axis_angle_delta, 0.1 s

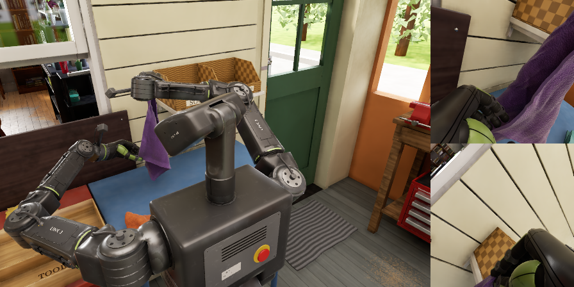R 581 -68 1204, 54 -36 -76, 72 -28 64, 0, tips 11 38 125, 22 48 125, 3 51 127, -12 47 122, -28 49 109. L 572 6 976, -33 -77 -55, -92 40 -1, 28, tips 15 -25 124, 21 -68 125, 4 -68 125, -12 -69 122, -28 -71 109. Base. Camera -412 290 1536, 75 -48 -46, -55 -84 -2

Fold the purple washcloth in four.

right position: 0.0 0.0 0.0; thumb: 0.8 3.5 -1.7; index: -0.3 -1.8 -0.8; middle: 0.2 -1.1 -0.5; ring: 0.0 0.0 0.0; little: 0.0 0.0 0.0
left position: 0.0 -0.2 0.0; gripper: 2.0; thumb: 0.0 -0.4 0.0; index: 0.0 0.5 0.0; middle: 0.0 0.5 0.0; ring: 0.0 0.6 0.0; little: 0.0 0.5 0.0
base: 0.0 0.0 0.0
